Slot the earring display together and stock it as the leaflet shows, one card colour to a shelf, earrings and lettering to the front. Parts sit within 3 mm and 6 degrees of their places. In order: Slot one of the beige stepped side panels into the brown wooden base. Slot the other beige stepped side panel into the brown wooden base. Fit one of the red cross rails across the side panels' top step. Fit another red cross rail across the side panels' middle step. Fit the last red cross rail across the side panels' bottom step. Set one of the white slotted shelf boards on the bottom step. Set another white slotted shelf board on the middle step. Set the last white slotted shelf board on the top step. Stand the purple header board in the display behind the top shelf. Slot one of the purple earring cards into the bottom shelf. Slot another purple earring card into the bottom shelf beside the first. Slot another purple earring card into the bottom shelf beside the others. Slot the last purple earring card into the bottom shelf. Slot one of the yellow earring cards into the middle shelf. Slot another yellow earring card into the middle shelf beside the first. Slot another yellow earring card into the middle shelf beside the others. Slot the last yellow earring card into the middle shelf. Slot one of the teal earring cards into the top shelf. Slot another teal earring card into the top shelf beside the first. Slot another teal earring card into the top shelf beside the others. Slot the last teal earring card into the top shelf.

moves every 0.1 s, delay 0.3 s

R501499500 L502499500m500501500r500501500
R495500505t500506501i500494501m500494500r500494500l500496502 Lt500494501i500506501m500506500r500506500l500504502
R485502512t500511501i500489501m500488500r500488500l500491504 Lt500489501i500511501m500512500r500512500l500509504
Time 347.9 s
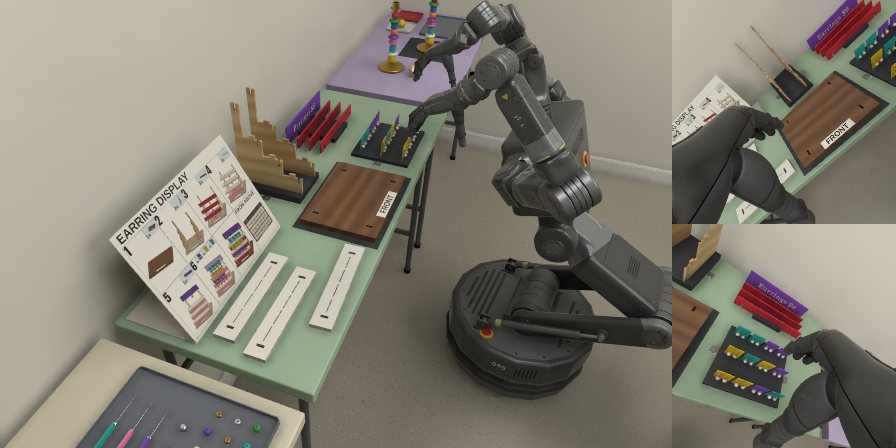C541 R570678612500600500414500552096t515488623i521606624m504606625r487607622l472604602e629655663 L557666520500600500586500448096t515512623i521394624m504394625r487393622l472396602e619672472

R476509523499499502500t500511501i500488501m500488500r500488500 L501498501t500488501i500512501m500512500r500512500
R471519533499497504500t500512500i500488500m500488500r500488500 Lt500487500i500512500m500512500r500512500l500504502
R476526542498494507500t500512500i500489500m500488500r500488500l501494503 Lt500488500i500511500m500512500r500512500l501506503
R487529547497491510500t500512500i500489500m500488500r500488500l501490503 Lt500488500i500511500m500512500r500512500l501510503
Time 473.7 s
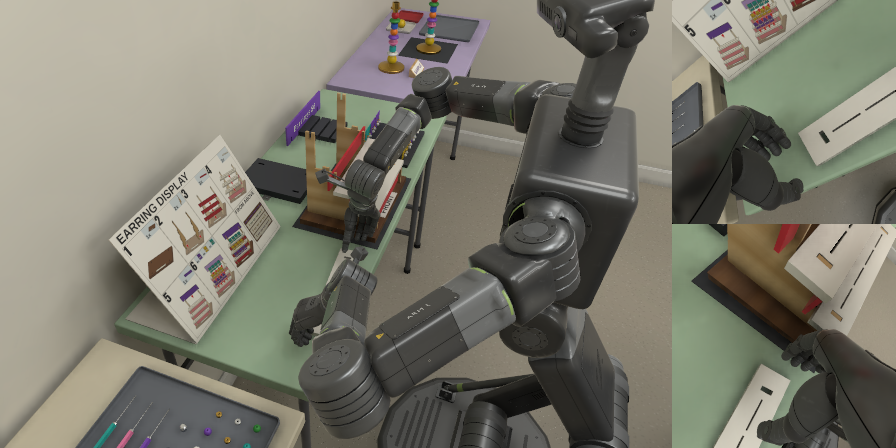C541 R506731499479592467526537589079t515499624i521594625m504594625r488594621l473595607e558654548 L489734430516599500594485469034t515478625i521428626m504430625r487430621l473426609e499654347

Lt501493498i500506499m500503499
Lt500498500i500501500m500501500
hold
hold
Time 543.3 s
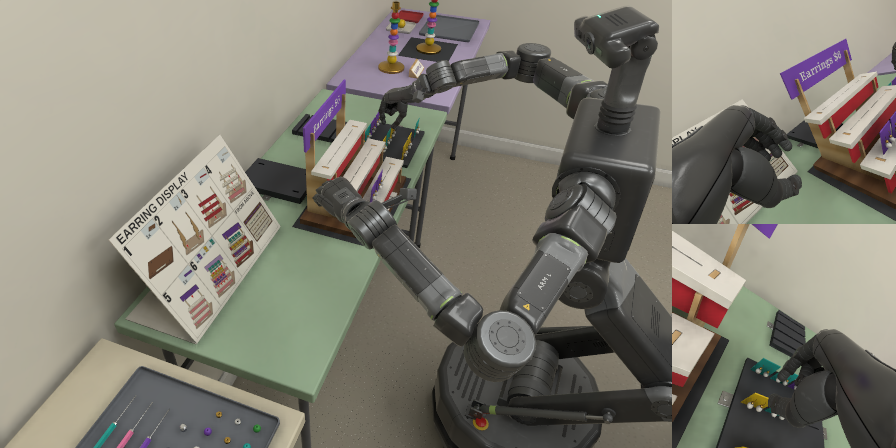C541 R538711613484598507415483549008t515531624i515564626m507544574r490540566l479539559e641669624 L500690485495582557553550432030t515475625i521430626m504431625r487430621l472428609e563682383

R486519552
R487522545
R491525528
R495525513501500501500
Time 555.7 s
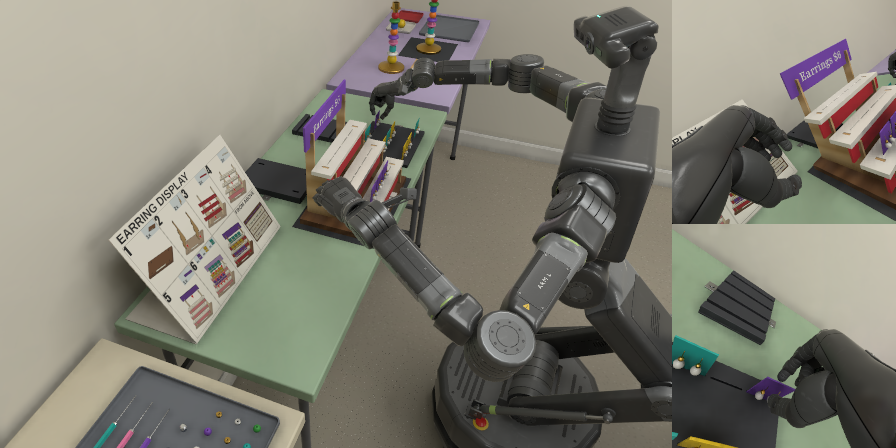C541 R534730658483598507415482549008t515530624i516563625m507543574r490540566l479540559e639677623 L500690485495582557553550432030t515475625i521430626m504431625r487430621l472428609e563682383

R501499499
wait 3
Rt500505500i500495500
hold
Rt500505500i501495500
Rt500505500i501495500
Rt500504500i501495500
Rt500505500i500495500
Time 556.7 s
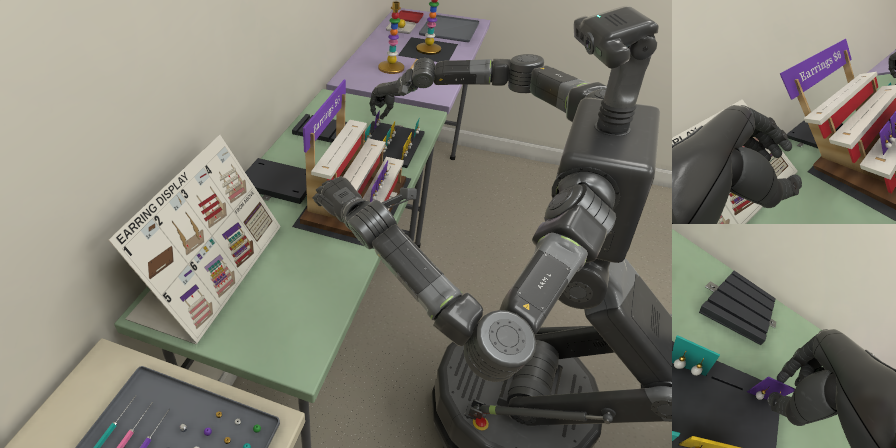C541 R534730657483598507415482549003t515534624i516560626m507543574r490540566l479540559e639677623 L500690485495582557553550432030t515475625i521430626m504431625r487430621l472428609e563682383

Rt499505500i500495500
Rt500502500i500498500
Rt500504498i501494497r500500499
Rt501508496i502490496m500500497r500500497l500500498
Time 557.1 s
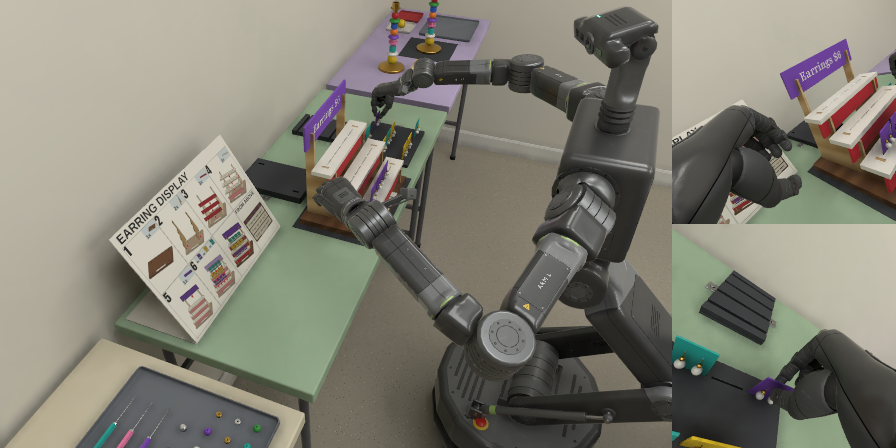C541 R534730657483598507415482549000t515539625i516555626m507543574r490540566l479540559e639677623 L500690485495582557553550432030t515475625i521430626m504431625r487430621l472428609e563682383

Rt501511495i502489495
Rt502512496i502491496m500500497r500500497l501500497
R502491499m500500497r500500497
R502477499m500500497l501501498
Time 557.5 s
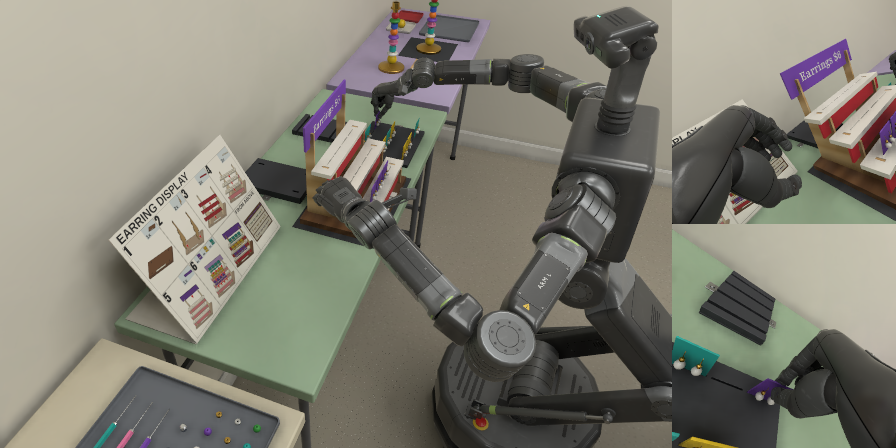C541 R534730657483598507415482549000t515539624i517552626m507543573r490540565l479540559e639677623 L500690485495582557553550432030t515475625i521430626m504431625r487430621l472428609e563682383

R503463493i501492496m500500497r500500497l500500498
R506452481
R509462467t502511496m500500497r500501497l500500498
R510475455
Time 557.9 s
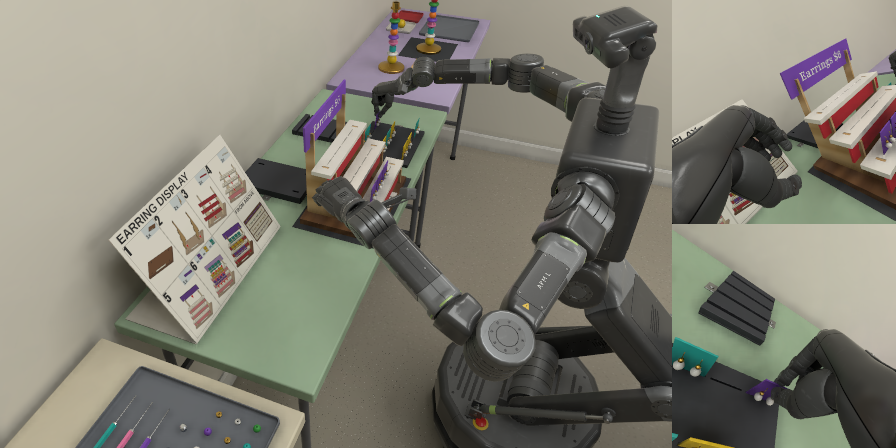C541 R534728658484598507415483549000t515539624i517551625m507543569r490540561l479540556e639676623 L500690485495582556553550432030t515475625i521430626m504431625r487430621l472428609e563682383

R511486447i501493497m500500497r500501498l500501498
R511490444499500499500
R509489443
R507489443t503512496i501494497m500501499r500501499l500501499e498492500
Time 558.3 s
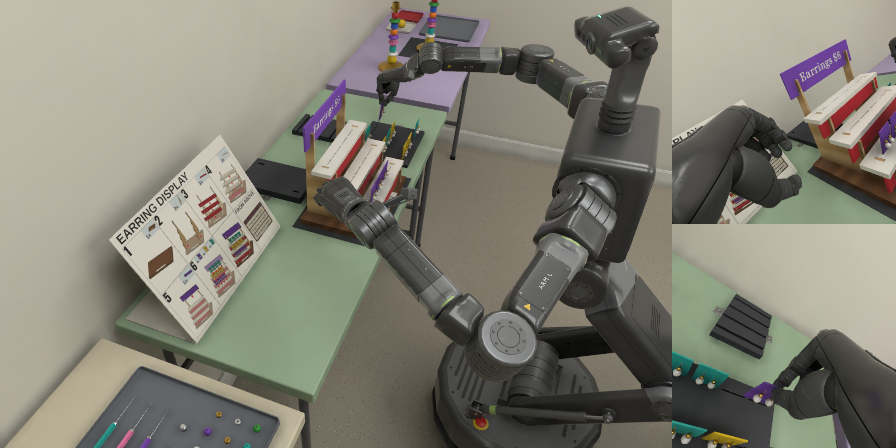C541 R537713646483598507415481549000t515539624i517550625m507543565r490541558l479540553e645670625 L501689485495582557553550432030t515475625i521430626m504431625r487430621l472428609e563682383

R505490442
R503491442500499499500
R501491442
R500492443i501494497m500501500r499501499
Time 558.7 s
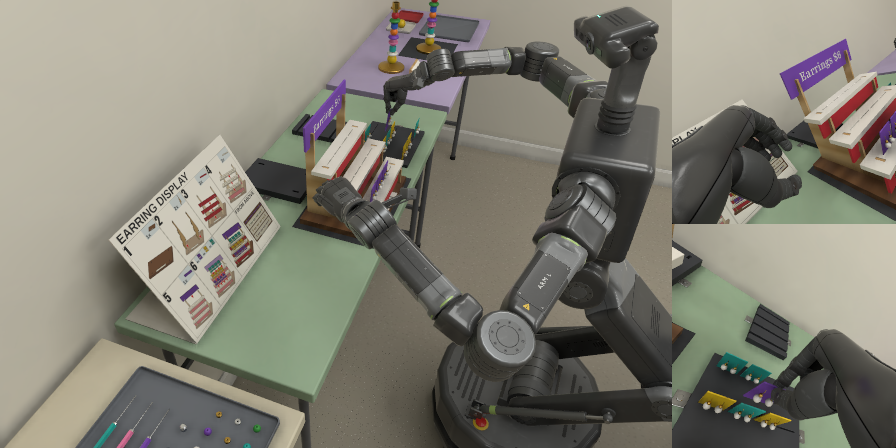C541 R540709627483598507415482549000t515538624i517550625m507543564r490541557l478541552e647668626 L500690485495582557553550432030t515475625i521430626m504431625r487430621l472428609e563683383

R498492443
R496493443499500499500
R494493443
R492494443
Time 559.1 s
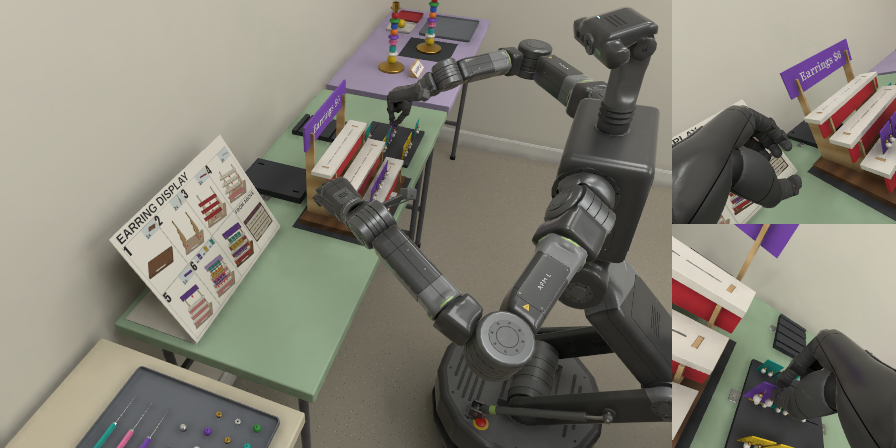C541 R541706601484598507414482549000t515538624i517550625m507545563r490542556l478542551e640666624 L500690485495582557553550432030t515475625i521430626m504431625r487430621l472428609e563683384

R492498451
R494506463
R497510478
R500510491t504513495i501495497
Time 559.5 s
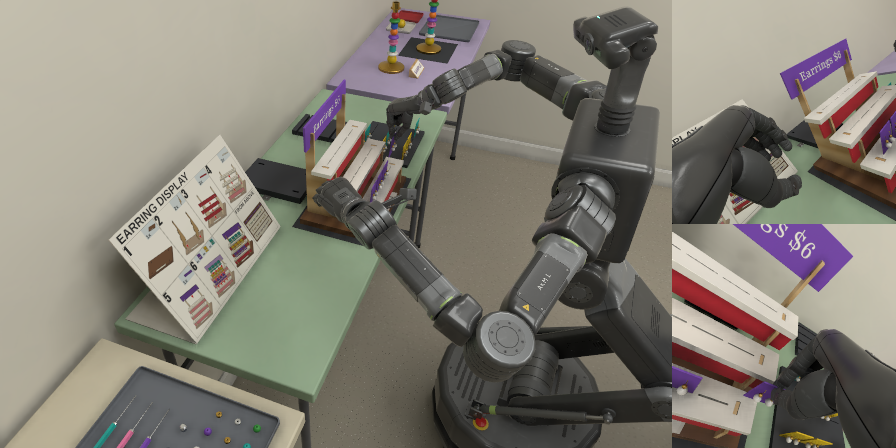C541 R538703578485599506414484549000t515538624i517550625m507545563r489543556l478542551e625665618 L500690485495582557553550432030t515475625i521430626m504431625r487430621l472428609e563683384

R501506498
hold
hold
hold
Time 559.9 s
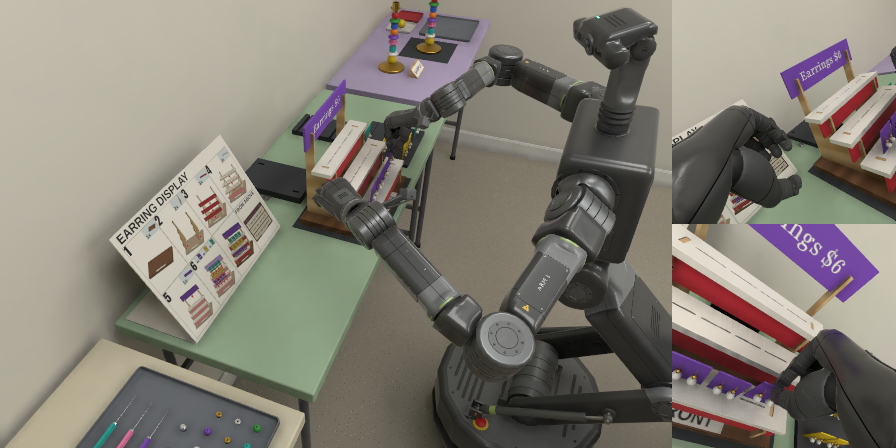C541 R536706568485599507414484549000t515539624i517550625m507545563r489543556l478542551e617666613 L500690485495582557553550432030t515475625i521430626m504431625r487430621l472428609e563683384

R500501502498499498500
R499504503497499496500
R500507503
R501508502499500499500
hold
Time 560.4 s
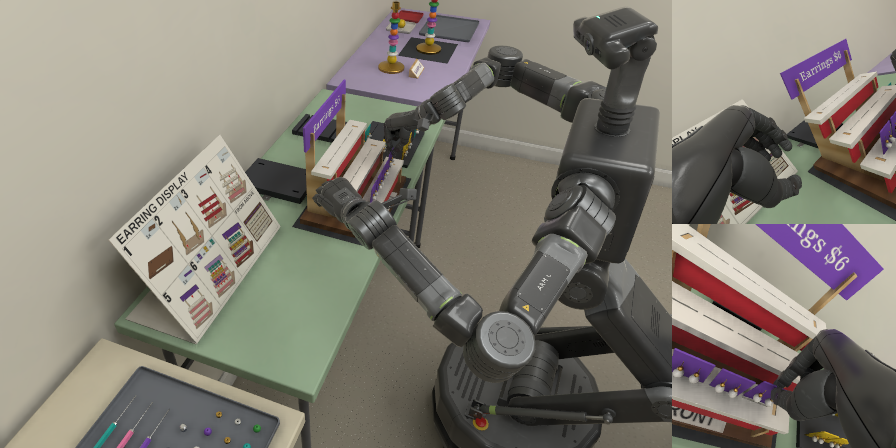C541 R536708567486599506414485548000t515539624i517550625m507545563r489543556l478542551e617666613 L500690485495582557553550432030t515475625i521430626m504431625r487430621l472428609e563683383

hold
R501499500
hold
hold
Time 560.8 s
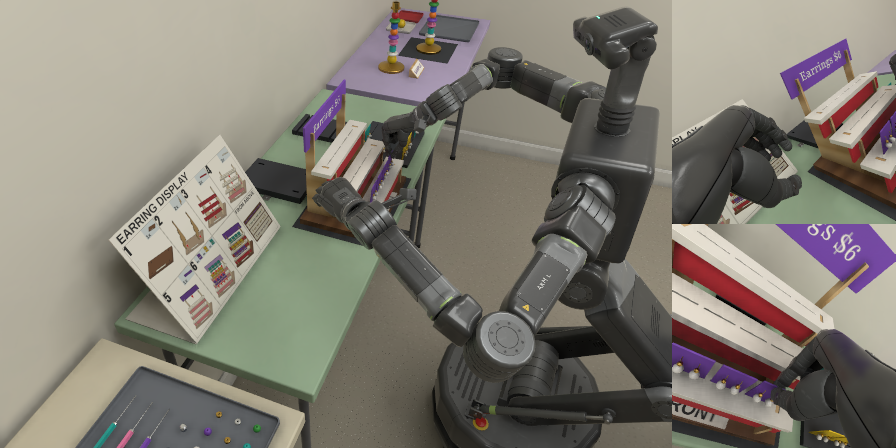C541 R536711568488599503413488548000t515539624i517550625m507545563r489543556l478542551e618668613 L500690485495582557553550432030t515475625i521430626m504431625r487430621l472428609e563683383

hold
hold
hold
R502500501
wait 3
Rt502507498i500497499
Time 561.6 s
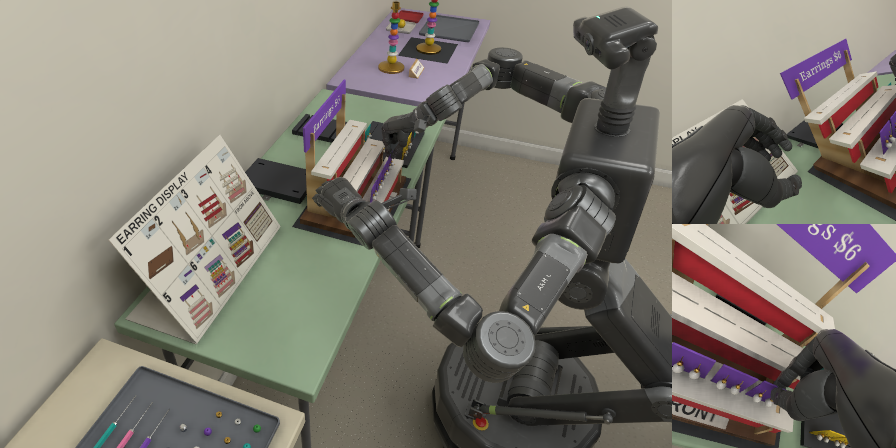C541 R536711568488599503413488548000t515539624i517550625m507545563r489543556l478542551e618668613 L500690485495582557553550432030t515475625i521430626m504431625r487430621l472428609e563683383

R501499501t499500500i500501500
Rt500499500
Rt501499500i500502501
Rt501499500i500503501
Rt500498499i499505501
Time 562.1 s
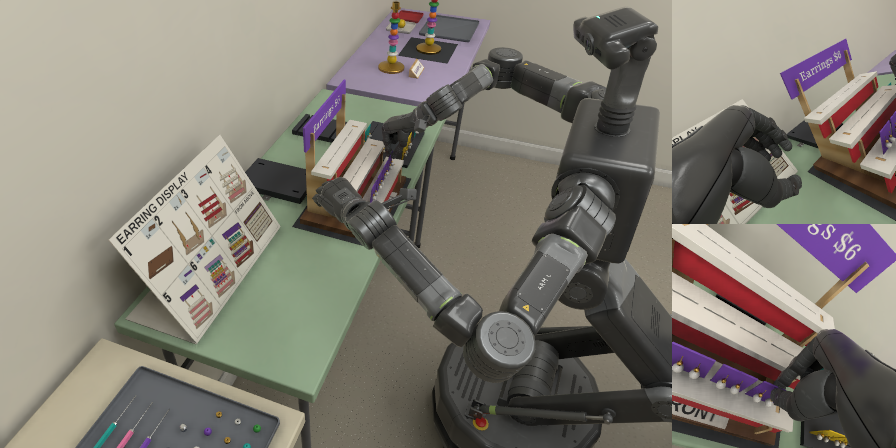C541 R536711568488599503413488548000t515537624i517550625m507545563r489543556l478542551e618668613 L500690485495582557553550432030t515475625i521430626m504431625r487430621l472428609e563683384

Rt500492499i498513500m500499504r500499504l501498502
Rt500490500i498515500m500500506l500499503
Rt500494500i499510499m500500506r500498507l501498506
Rt500499501i500503500m500500502
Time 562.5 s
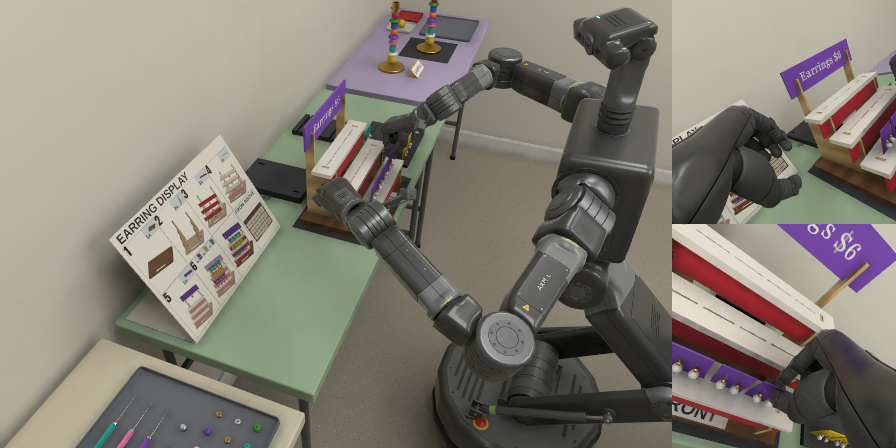C541 R536711568488599503413488548000t515535624i517552626m507545563r489543556l478542551e618668613 L500690485495582557553550432030t515475625i521430626m504431625r487430621l472428609e563683384

R501492500t500503501i500499500m500500502r500501503l500500503
R502478501t500503500m500500502r500500502l500500502
R507474510r500500502
R515482527m499500502r500499502
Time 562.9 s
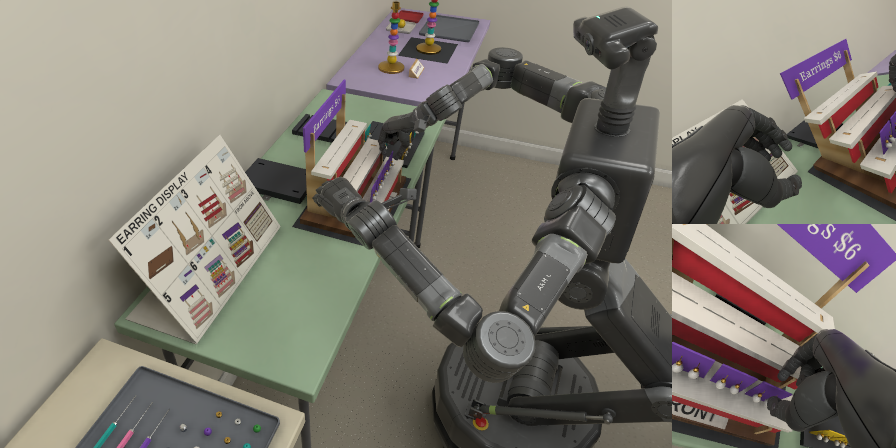C541 R536711568488599503413488548012t515528624i515564626m507545569r490541563l479539557e618668613 L500690485495582557553550432030t515475625i521430626m504431625r487430621l472428609e563683384

R522498540501500501500l501500501
R525511547m500500502
R526520547
R526522547500501501500m500499501
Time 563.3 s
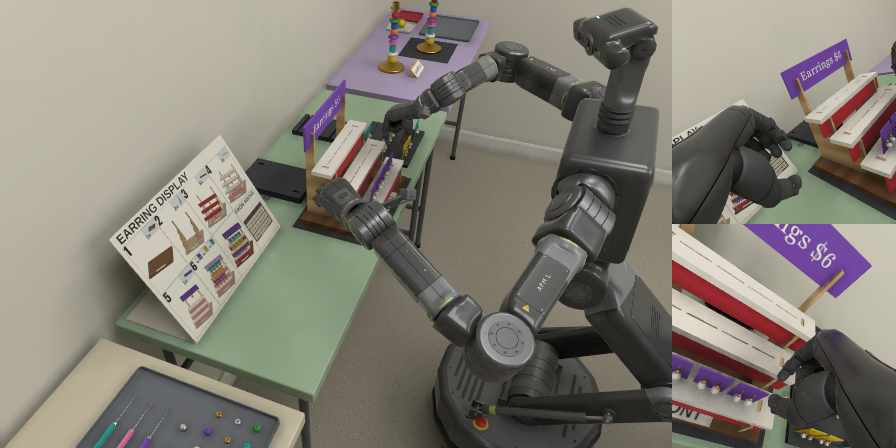C541 R539704575488599504413488548008t515530624i515564626m506545572r490541565l478539559e622664616 L500690484495582557553550432030t515475625i521430626m504431625r487430621l472428609e563683383

R526522546501501502500m500499501
R526522547
R519525542501500501500
R507528533501500502500
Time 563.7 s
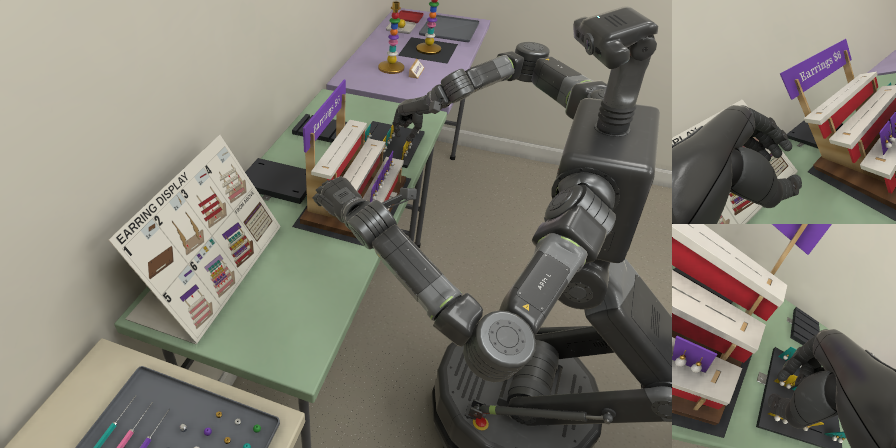C541 R549711593487599504414486549008t515530624i515563626m506544573r490540566l479539559e640668624 L500690485495582557553550432030t515475625i521430626m504431625r487430621l472428609e563683384

R498530520501500502500e507508500
R496528509
R498521502501501501500
R500513500
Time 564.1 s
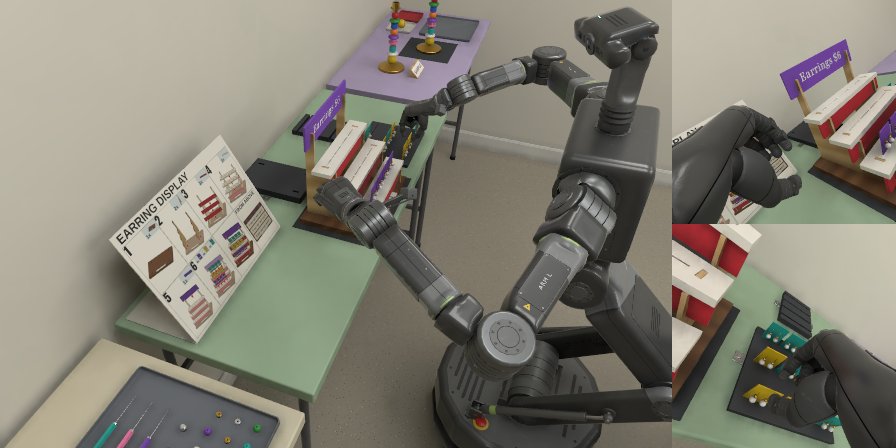C541 R554722608484599506414484549008t515530624i515563626m506544574r490540566l479539559e655672627 L501689485495582557553550432030t515475625i521430626m504431625r487430621l472428609e563683384

R500506500
hold
hold
hold
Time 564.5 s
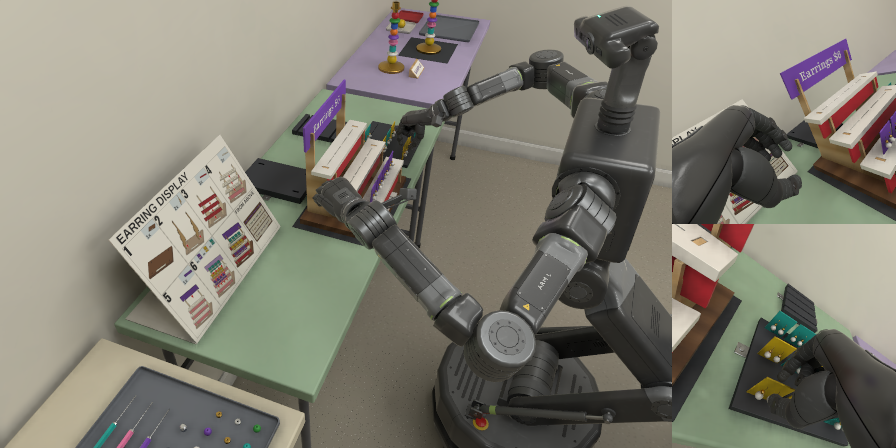C541 R553729610484598507415482549008t515530624i515563626m506544574r490540566l479539559e654675627 L500690485495582557553550432030t515475625i521430626m504431625r487430621l472428609e563682384

hold
hold
R500498499
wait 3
Rt500502500i500496500
Rt500504500i501494500
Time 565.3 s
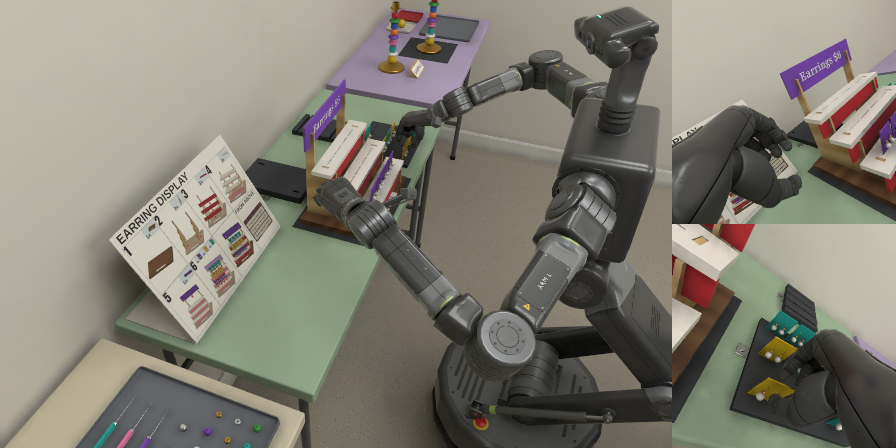C541 R553730609483598507415482549008t515530624i515563626m506544574r490540566l479539559e654675627 L500690485495582557553550432030t515475625i521430626m504431625r487430621l472428609e563682384

Ri501494500
Rt500504500i501494500
Rt500504500i501494500
Rt500504500i501494499
Rt500504500i500495499
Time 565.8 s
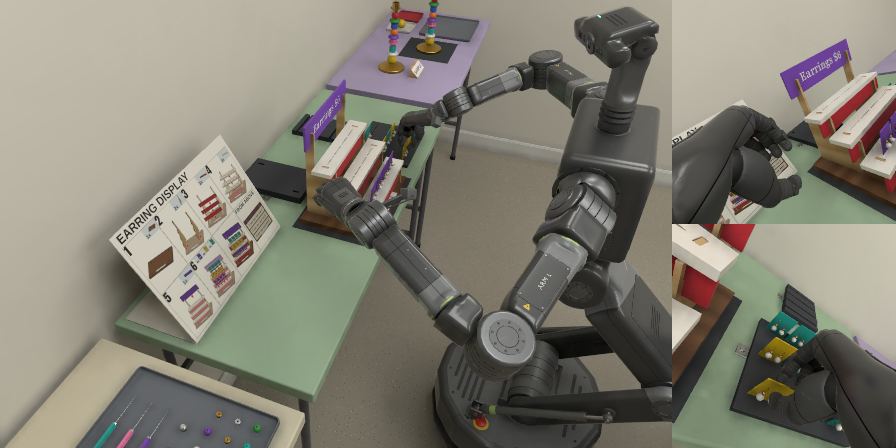C541 R553730609483598507415482549002t515534624i516558626m506544574r490540566l479539559e654675627 L500690485495582557553550432030t515475625i521430626m504431625r487430621l472428609e563682384

Rt500504500i500498499
Rt500504500i500499500
Rt500503499i501495499
Rt501506497i502489496m500500498r500500498l500500498
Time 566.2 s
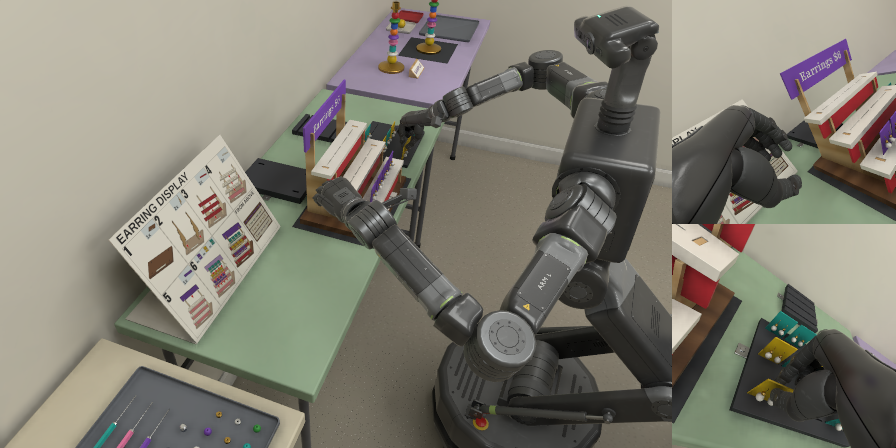C541 R553730610483598507415482549000t515538624i517553626m506544574r490540566l479539559e654675627 L500690485495582557553550432030t515475625i521430626m504431625r487430621l472428609e563682384

Rt501509496i502486494m500500497r500500497
R501497500t501510496i502488495m500500497l501500497
R502484500m500500497r500500497
R501468499m500500497r500500497l501501498
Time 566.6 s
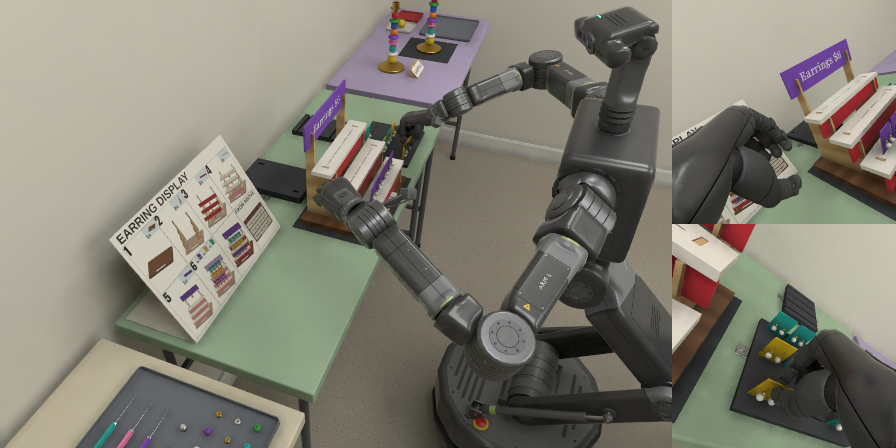C541 R553730609483598507415482549000t515539624i517552626m506544573r490540565l479539559e654675627 L500690485495582557553550432030t515475625i521430626m504431625r487430621l472428609e563682384

R498451495m500500497l501500498
R495447489m500500497r500500497l500500498
R489447480
R483452472m500500497r500501497l500500498
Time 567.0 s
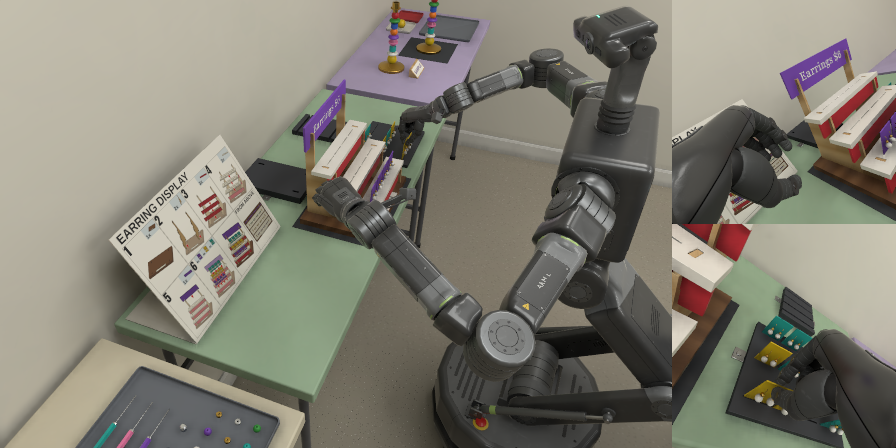C541 R552724610483598507415482549000t515540624i517551625m506544569r490540562l479540556e654673627 L500690485495582557553550432030t515475625i521430626m504431625r487430621l472428609e563682383

R479458464
R476463460500500499500e456478487
R474468457m500501498r500501498l500501499
R473473456
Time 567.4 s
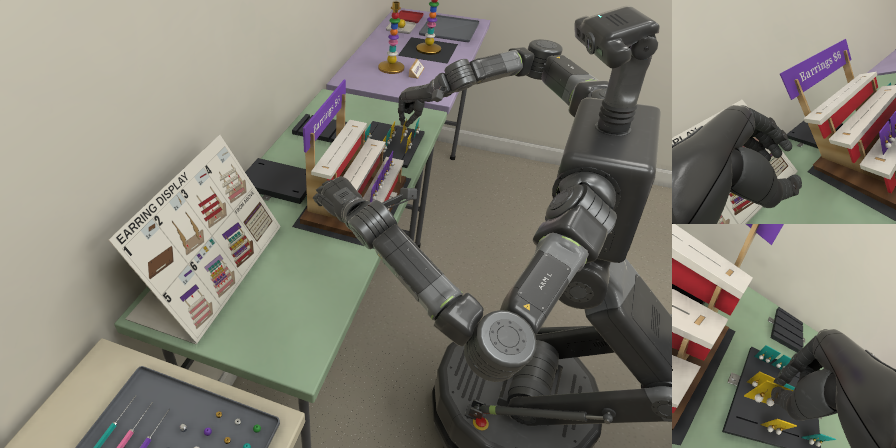C541 R548704602483598507415482549000t515540624i518551625m506544566r490540559l479540554e647666626 L500690485495582557553550432030t515475625i521430626m504431625r487430621l472428609e563682384

R472480453
R471484452499499500500t502509497r500502499l500501499
R470490450
R470496451
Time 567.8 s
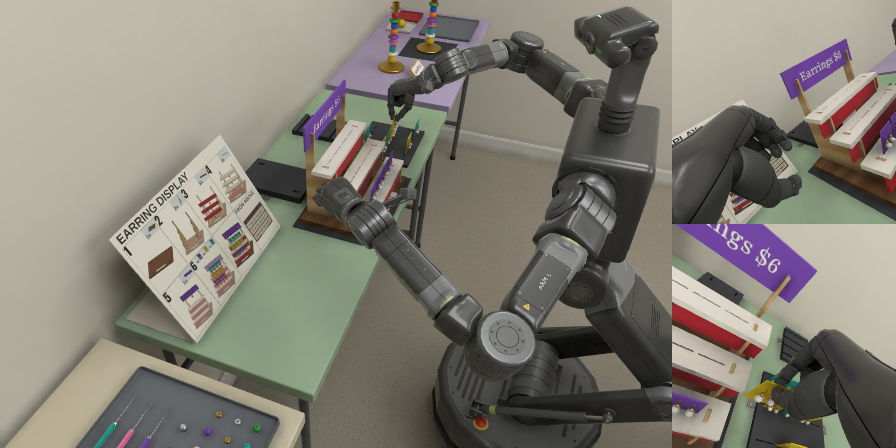C541 R540693588484599507415483549000t515540624i518551625m506544564r490542557l478540552e629659620 L500690485495582557553550432030t515475625i521430626m504431625r487430621l472428609e563682384

R470502451
R470504451500500500500
R470506451
R471507453
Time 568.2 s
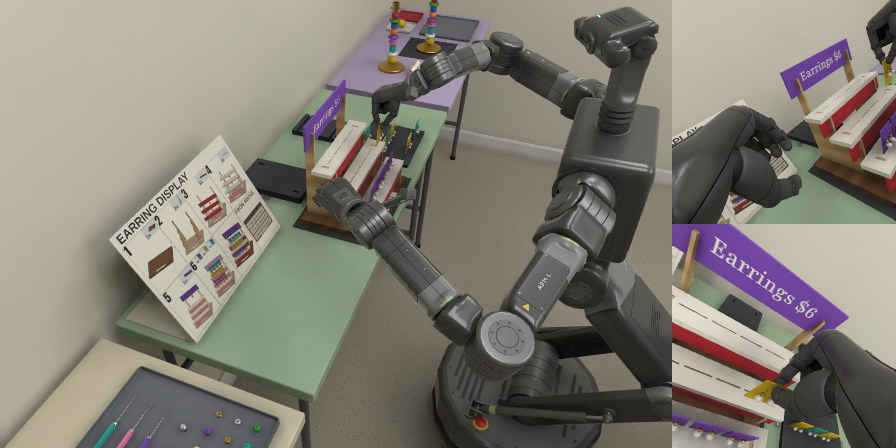C541 R526688566485599506414484548000t515540624i518551625m506545563r490543556l478541551e611655607 L500690485495582557553550432030t515475625i521430626m504431625r487430621l472428609e563682384

R475510460
R482512470
R491510484
R498507495
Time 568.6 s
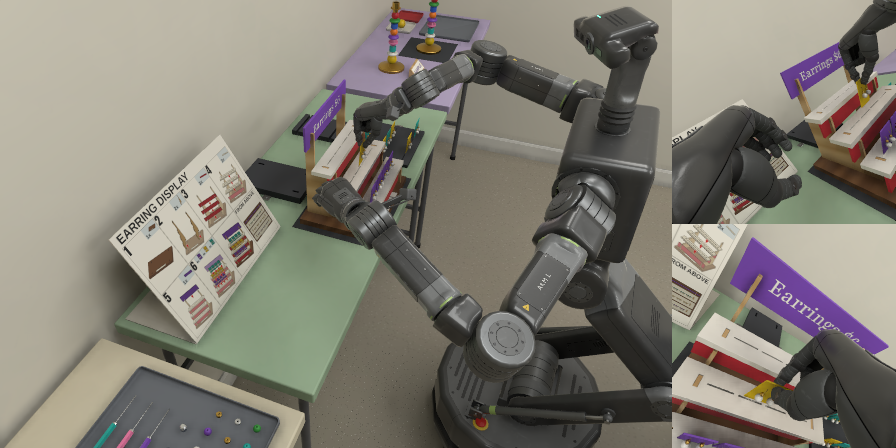C541 R513690547485599506414484549000t515540624i518551625m506545563r490543556l478541551e596654590 L500690485495582557553550432030t515475625i521430626m504431625r487430621l472428609e563682383

R501503500
hold
hold
hold
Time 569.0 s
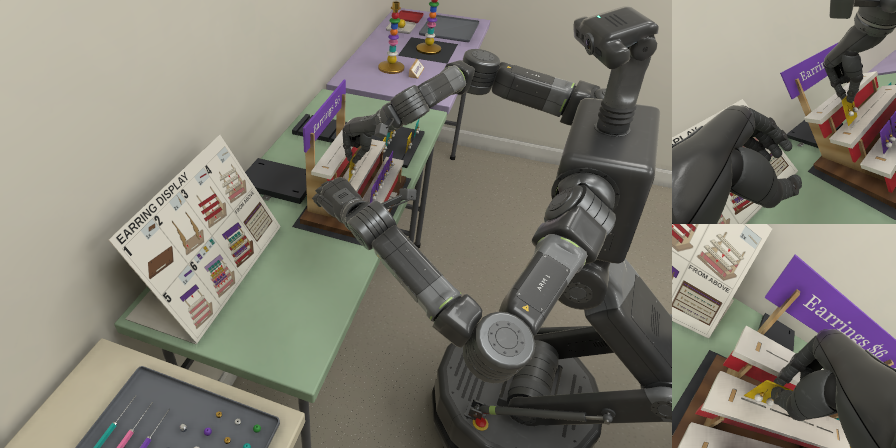C541 R508694538485599506414484549000t515540624i518551625m506545563r490543556l478541551e591656582 L500690485495582557553550432030t515475625i521430626m504431625r487430621l472428609e563682384

R502502500500502499500
R502506501500505499500t503510497
R502509501
R501509501
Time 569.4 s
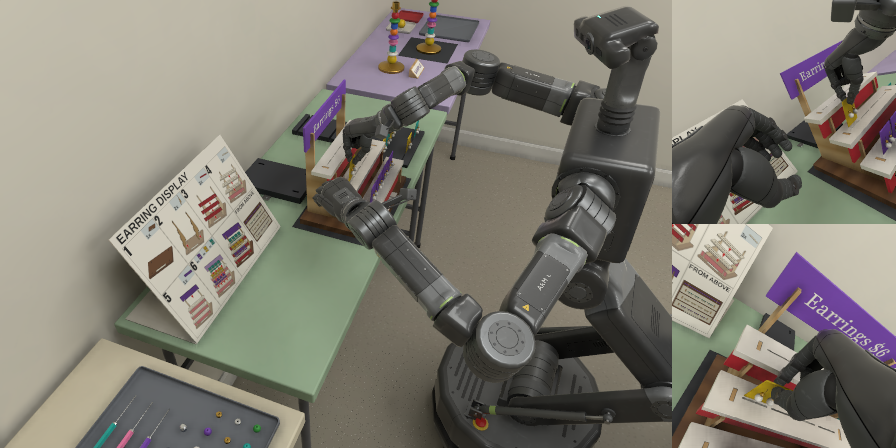C541 R508695538485599506414484548000t515540624i518551625m506545563r490543556l478541551e591656582 L500690485495582557553550432030t515475625i521430626m504431625r487430621l472428609e563682384

hold
hold
R501503500
hold
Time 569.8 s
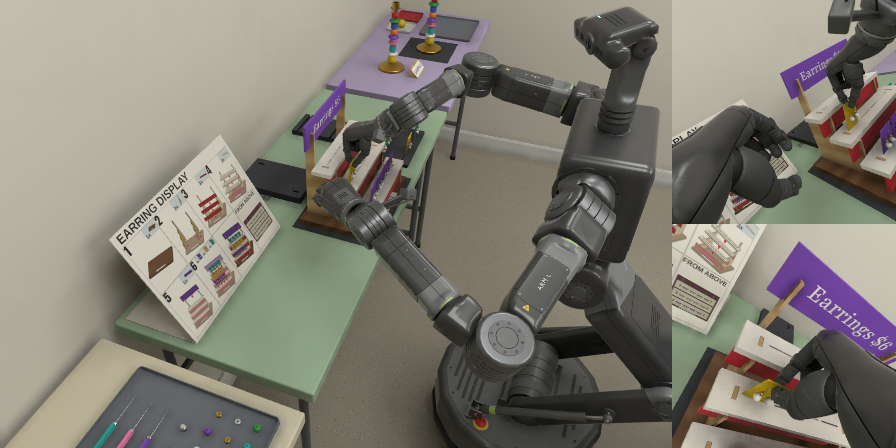C541 R508698538486599507416484552000t516540624i518552625m506545563r490543556l478541551e591658581 L500690485495582557553550432030t515475625i521430626m504431625r487430621l472428609e563682384

hold
R502497500
R501493500
R501491500
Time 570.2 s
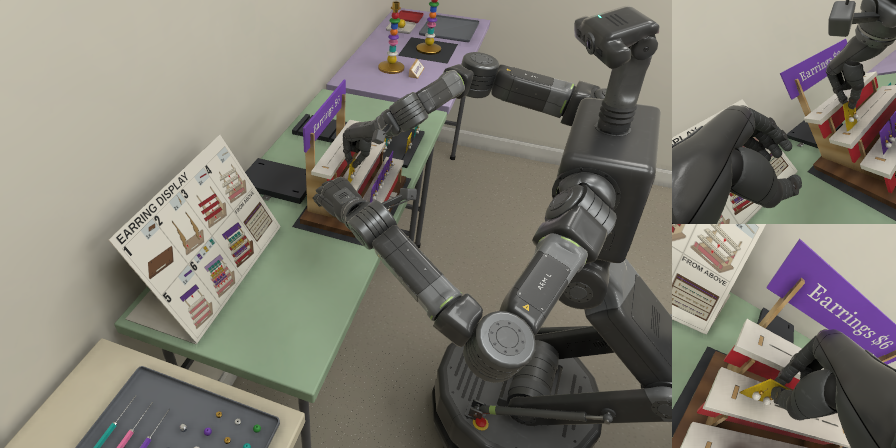C541 R508698539486599507416484552000t515540624i518552625m506545563r490543556l478541551e591658581 L500690485495582557553550432030t515475625i521430626m504431625r487430621l472428609e563682384

R501492501
hold
R502497501
hold
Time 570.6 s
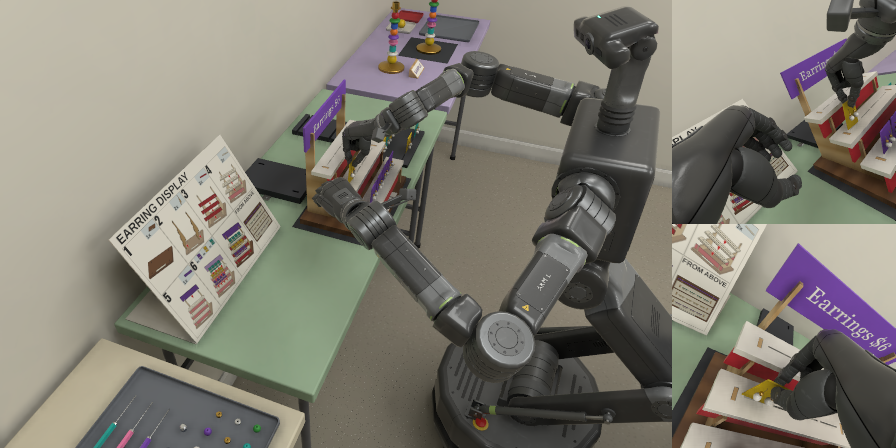C541 R508697538486599507416485552000t516540624i518551625m506545563r490543556l478541551e591657581 L500690485495582557553550432030t515475625i521430626m504431625r487430621l472428609e563682384

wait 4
R502498501
hold
hold
hold
R501500500503500499500
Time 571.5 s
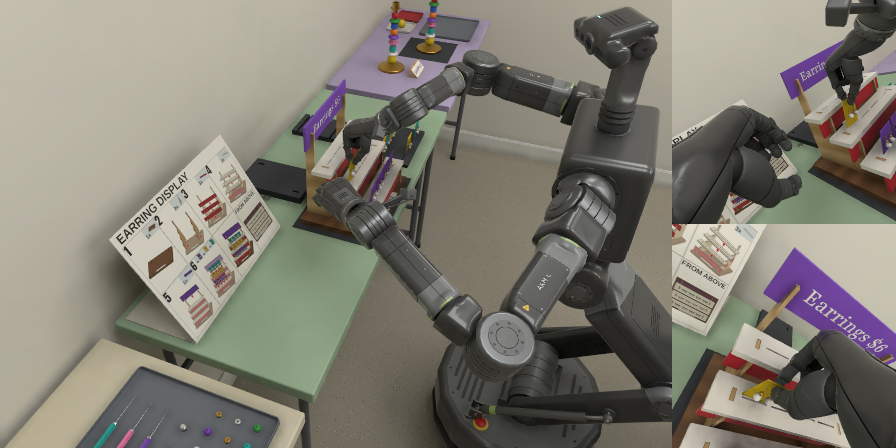C541 R508695539486599507416485552000t516540624i518551625m506545563r490543556l478541551e591656581 L500690485495582557553550432030t515475625i521430626m504431625r487430621l472428609e563682384

R501500499507499498500
R501500498507499498500
R502500499505499499500
hold
R502499501
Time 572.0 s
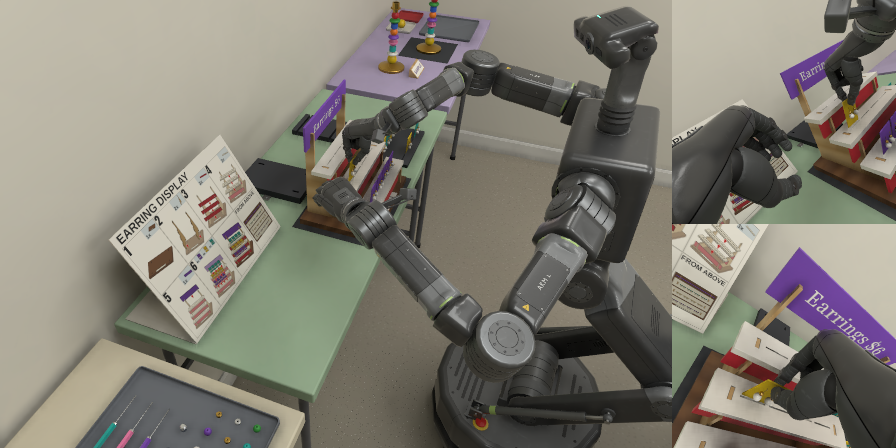C541 R508696538488598512415483551000t516540624i518551625m506545563r490543556l478541551e590656579 L500690485495582557553550432030t515475625i521430626m504431625r487430621l472428609e563682384

hold
hold
R501499500
R501500500500500499500
R501503500
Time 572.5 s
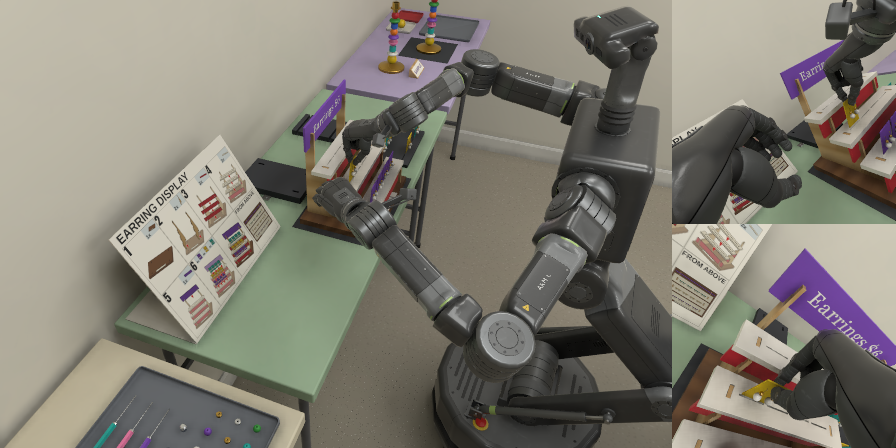C541 R508696539488598515415482550000t516540624i518551625m506545563r490543556l478541551e590655578 L500690485495582557553550432030t515475625i521430626m504431625r487430621l472428609e563682384

R501506500t504510496i501489496
R501507500
R501505500
hold
hold
